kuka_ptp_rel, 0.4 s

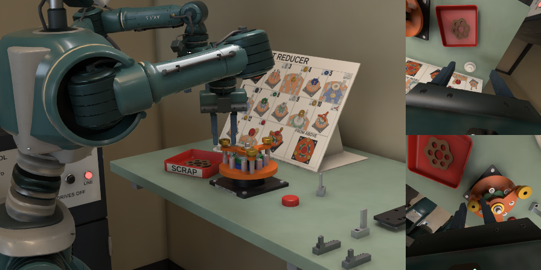R joints 99 -2 -100 81 -80 81 11, 421 93 111, 1 1 -100, 94 -33 1, 32. L joints 113 63 -103 104 -79 94 -120, 442 319 192, 1 0 -100, -34 94 0, 80. Torso joints 391. Base. Camera -191 -1375 554, 34 90 -26, 93 -36 -4

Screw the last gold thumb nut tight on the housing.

R: PTP_REL {A1 -2.04, A2 0.35, A3 2.33, A4 -0.04, A5 -2.40, A6 2.01, A7 -50.57}
